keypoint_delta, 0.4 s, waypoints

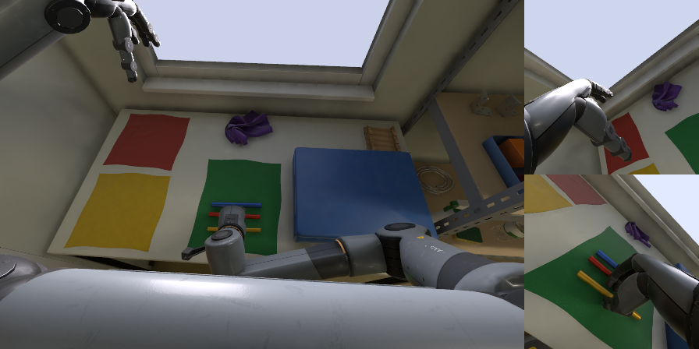R -91 653 195, 0 100 0, -2 0 100, 20, tips 17 28 123, 25 65 125, 6 65 125, -14 65 121. L -247 275 438, 0 100 0, -5 0 -100, 96, tips 17 13 122, 29 -106 123, 6 -107 125, -18 -107 121. Base. Head 3 60. Camera 1472, 0 87 50, 100 0 0

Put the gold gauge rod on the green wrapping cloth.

R503500520496500495504500504t500501500i500500500m500501500r500500500 L500500500 B500500500
